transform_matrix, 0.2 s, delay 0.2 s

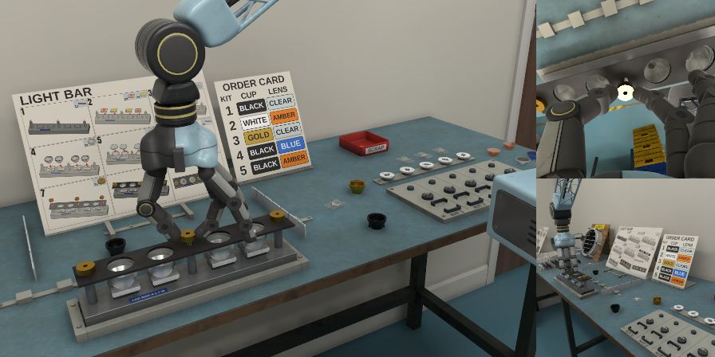R 450 562 918, -1 1 -100, -17 -98 -1, 19, tips 0 -23 175, 30 94 176, 0 20 178, -30 94 176. Base. Camera -289 663 1308, 88 -28 -39, -32 -95 -4
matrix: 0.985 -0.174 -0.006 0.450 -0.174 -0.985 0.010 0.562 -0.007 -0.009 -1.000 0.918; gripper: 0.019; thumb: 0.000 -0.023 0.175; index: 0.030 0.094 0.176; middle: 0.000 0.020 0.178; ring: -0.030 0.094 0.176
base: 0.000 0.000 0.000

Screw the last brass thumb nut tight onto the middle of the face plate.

matrix: 0.985 -0.175 -0.007 0.461 -0.174 -0.985 0.011 0.559 -0.008 -0.009 -1.000 0.909; gripper: 0.004; thumb: 0.000 -0.010 0.170; middle: 0.000 -0.002 0.169
